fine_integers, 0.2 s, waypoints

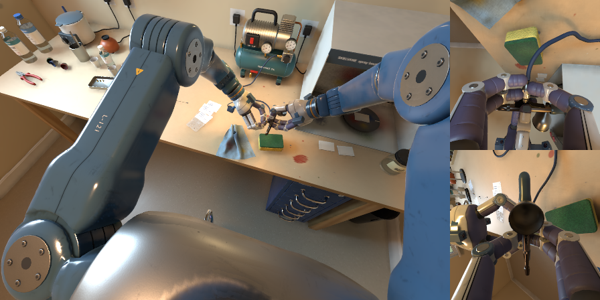R 610 1 141, 13 66 -74, -10 -73 -67, 1, tips 0 -8 144, 12 10 146, -12 10 145. L 608 28 107, -11 -73 -67, 99 -10 -6, 1, tips 0 11 130, 12 -5 131, -12 -9 132. Camera 143 22 676, 48 16 -86, 32 -95 -1
61017,119,14116,-23966,1865,-1138,61,0,-755,14437,1152,1005,14556,-1152,1027,14522,60845,2801,10723,18207,16894,-8650,95,0,1133,13050,1152,-488,13082,-1152,-858,13164

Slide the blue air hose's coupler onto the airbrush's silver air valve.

61026,113,14141,-23963,1865,-1145,0,0,2366,12342,1152,-1654,13130,-1151,-1590,13097,60869,2526,10967,18201,16896,-8653,0,0,-1062,11270,1152,1229,11818,-1152,1103,11864
